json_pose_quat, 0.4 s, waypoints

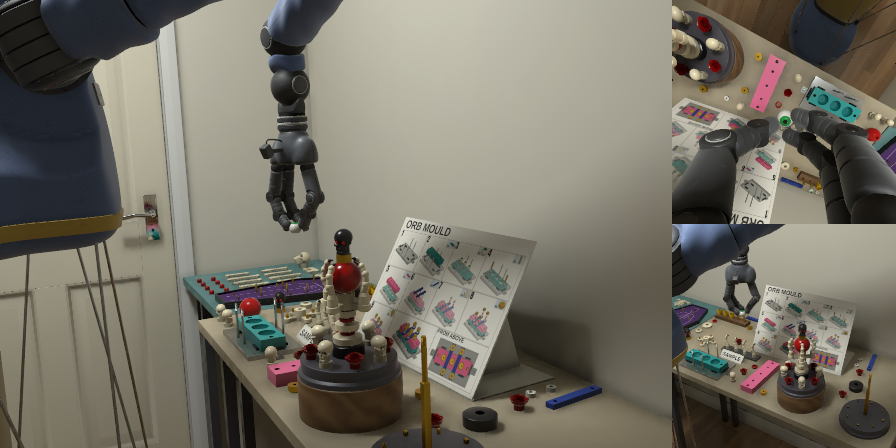R 509 -102 301, -1 -1 -100, -38 92 -1, 8, tips 0 -17 176, 15 18 178, -15 8 177. Base. Camera 50 -1443 505, 37 92 -15, 92 -38 -5
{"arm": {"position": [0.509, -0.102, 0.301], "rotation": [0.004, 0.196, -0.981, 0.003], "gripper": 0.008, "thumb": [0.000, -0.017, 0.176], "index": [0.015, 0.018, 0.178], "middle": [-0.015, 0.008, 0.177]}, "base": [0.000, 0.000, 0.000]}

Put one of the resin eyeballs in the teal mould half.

{"arm": {"position": [0.485, 0.002, 0.194], "rotation": [0.005, 0.090, -0.996, -0.003], "gripper": 0.000, "thumb": [0.000, -0.013, 0.175], "index": [0.015, 0.013, 0.176], "middle": [-0.015, 0.009, 0.177]}}
